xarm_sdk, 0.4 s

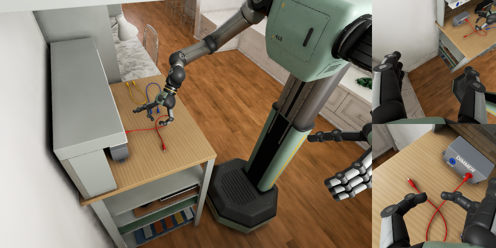R 609 -140 99, 57 35 -75, 69 -69 21, 25, tips 0 -22 129, 23 102 129, 0 20 131, -23 103 129. L 386 404 414, 65 -34 -68, -56 -82 -13, 126, tips 0 76 145, 23 -74 147, 0 -74 147, -23 -74 147. Base. Camera 788 517 783, -32 -63 -71, -91 41 5
right.set_servo_cartesian([608.6, -140.5, 98.7, 164.5, -39.3, 54.9])
right.set_gripper_position(169)
right.move_thumb(0.0, -22.3, 128.7)
right.move_index(23.0, 102.3, 129.1)
right.move_middle(0.0, 20.5, 130.6)
right.move_ring(-23.0, 102.7, 128.8)
left.set_servo_cartesian([386.0, 403.9, 414.2, -169.1, -46.5, -42.4])
left.set_gripper_position(850)
left.move_thumb(0.0, 75.8, 144.9)
left.move_index(23.0, -74.1, 146.5)
left.move_middle(0.0, -74.1, 146.5)
left.move_ring(-23.0, -74.1, 146.5)
base.move(0.0, 0.0, 0.0)

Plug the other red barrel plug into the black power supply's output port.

right.set_servo_cartesian([593.2, -93.2, 82.5, 167.3, -39.8, 75.4])
right.set_gripper_position(168)
right.move_thumb(0.0, -22.7, 129.4)
right.move_index(23.0, 102.4, 129.0)
right.move_middle(0.0, 20.4, 130.7)
right.move_ring(-23.0, 102.2, 128.8)
left.set_servo_cartesian([386.2, 403.6, 414.3, -169.2, -46.5, -42.3])
base.move(0.1, 0.0, 0.0)
